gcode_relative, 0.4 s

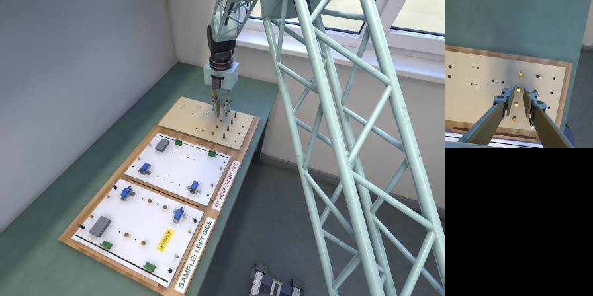R 751 528 80, -1 -1 -100, 0 -100 1, 26. Camera 51 239 750, 59 24 -78, 38 -93 0

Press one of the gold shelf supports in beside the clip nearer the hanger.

G91 G1 X0.8 Y0.4 Z-3.6
